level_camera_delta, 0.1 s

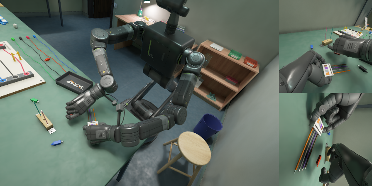R -196 570 422, -75 64 14, -19 0 -98, 27, tips 16 18 107, 16 76 108, 6 44 74, -10 40 66, -22 39 60. L -78 581 363, -28 69 67, 92 -1 40, 28, tips 13 -17 124, 15 -74 126, 7 -45 62, -10 -44 55, -22 -42 51. Base. Camera 597, 16 66 73, 97 -24 0

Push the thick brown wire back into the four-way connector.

R500500500500500500501t500500500i500500500m500500500r500501499l500500500 L500500500500500500501t500500500i500500500m500500500r500500500l500499500 B500500500
